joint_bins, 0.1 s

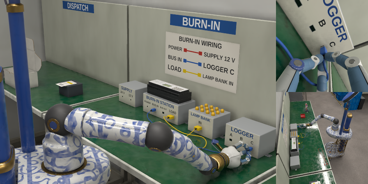R joints 35 90 49 73 -61 -34 45, 815 36 838, 91 40 -9, 38 -75 54, 2, tips 0 -5 147, 12 8 146, -6 4 148. Torso joints 521. Base. Camera -26 -1254 1572, 26 92 -30, 96 -27 0

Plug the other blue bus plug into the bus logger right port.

127 129 128 126 127 129 130 36 128 134 123 121 124 121 135 125 120 128 128 128 128
